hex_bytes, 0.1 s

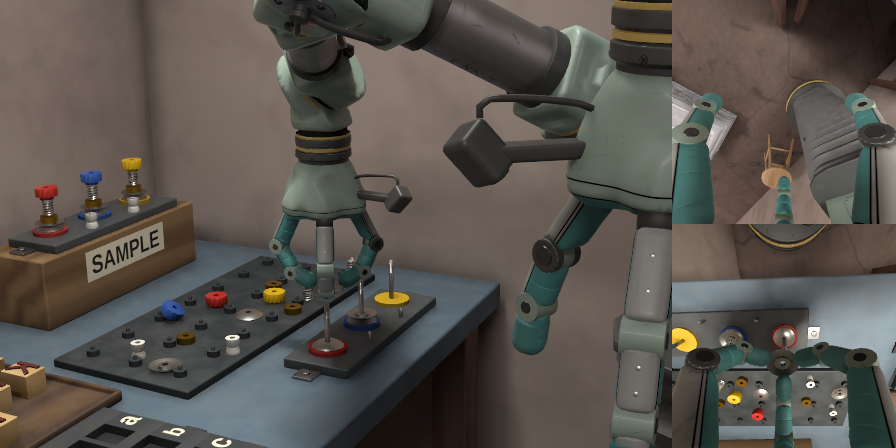R -19 385 1071, 0 100 0, -86 0 -50, 28, tips 0 -24 132, 18 10 132, -19 10 132. L 148 210 446, 0 100 0, -59 0 81, 142, tips 0 82 147, 71 -41 147, -71 -41 147. Base. Camera 468, -1 28 96, 100 2 0

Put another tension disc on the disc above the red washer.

7FC7FF80C800800800E768008008008008008008008008007FF8047FF800800800000800800800800800800800800800800800800
